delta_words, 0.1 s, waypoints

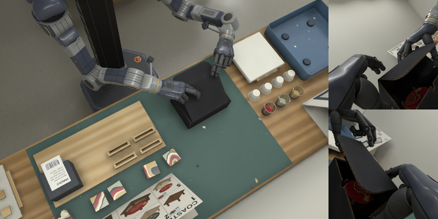R 123 1091 478, 51 85 -8, 84 -52 -13, 96, tips 16 -8 123, 24 103 125, 7 103 125, -10 40 66, -22 39 60. L 245 1064 579, -20 62 -76, 15 78 60, 76, tips 15 -1 124, 24 -93 125, 6 -92 125, -10 -40 66, -21 -39 59. Base. Camera 1211, 3 93 36, 100 -3 0

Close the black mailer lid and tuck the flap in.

R right 1 down 3 tipaway 0 close 3t500502500i500500500m500500500r501500500l500500500 L right 1 down 4 near 5 ccw 2 open 1t500501500i500502501m500500500r500500499l500500500 B500500500
